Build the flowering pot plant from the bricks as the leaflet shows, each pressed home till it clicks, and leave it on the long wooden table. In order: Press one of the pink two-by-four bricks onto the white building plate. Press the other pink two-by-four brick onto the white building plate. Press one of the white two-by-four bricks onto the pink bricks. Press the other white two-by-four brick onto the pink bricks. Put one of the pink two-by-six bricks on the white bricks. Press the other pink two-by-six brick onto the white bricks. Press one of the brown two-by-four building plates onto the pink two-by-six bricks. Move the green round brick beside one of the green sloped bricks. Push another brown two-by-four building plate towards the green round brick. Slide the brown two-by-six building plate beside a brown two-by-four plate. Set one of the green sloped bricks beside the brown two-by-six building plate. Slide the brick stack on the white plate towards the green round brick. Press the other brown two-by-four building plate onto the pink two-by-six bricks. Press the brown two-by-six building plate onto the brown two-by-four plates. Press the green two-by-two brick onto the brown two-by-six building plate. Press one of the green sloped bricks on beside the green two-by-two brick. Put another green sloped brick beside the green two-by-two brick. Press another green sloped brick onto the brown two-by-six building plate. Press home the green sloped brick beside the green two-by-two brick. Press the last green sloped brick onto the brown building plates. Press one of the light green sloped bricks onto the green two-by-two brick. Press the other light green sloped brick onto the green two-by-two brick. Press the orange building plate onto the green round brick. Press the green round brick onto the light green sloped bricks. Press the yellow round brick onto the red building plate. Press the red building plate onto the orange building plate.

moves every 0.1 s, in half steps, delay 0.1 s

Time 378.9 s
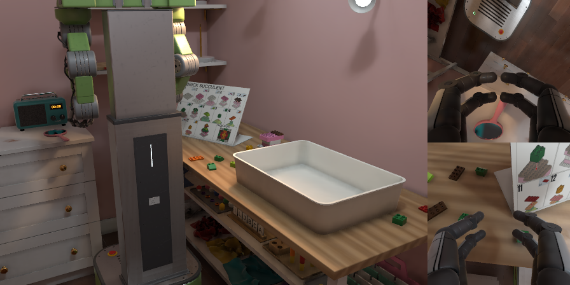C518 R420636789558571541558500418047t518469647i518532647m482532647r482468647e441590716 L343627707500600500447500415005t518510631i518489630m482490631r482510631e371588639

R481528590515498483500
R485532570511498490500
R490530546507496494500
R494520522
R500506504502498501500
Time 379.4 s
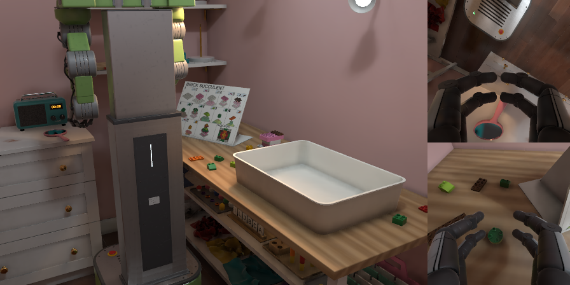C518 R417643808566559547559499419047t518469647i518532647m482532647r482468647e431591726 L343627707500600500447500415005t518510631i518489630m482490631r482510631e371588640

hold
hold
hold
R500500500
R500504500
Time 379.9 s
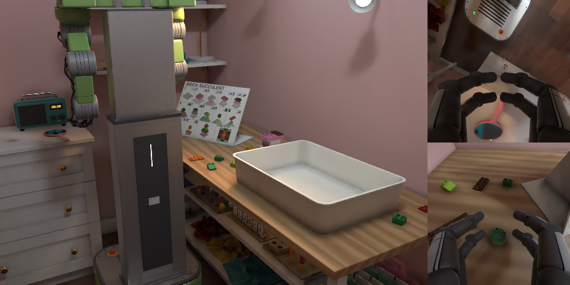C518 R417644808565559548559500419047t518469647i518532647m482532647r482468647e430591726 L343627707500600500447500415005t518510631i518489630m482490631r482510631e371588640

R502514501
R503520499t500506500i500494500m500494500r500506500
R501520498t500512500i500488500m500488500r500512500
R500516500t500509500i500491500m500491500r500509500
R501510498t500508498i500488497m500488497r500512497
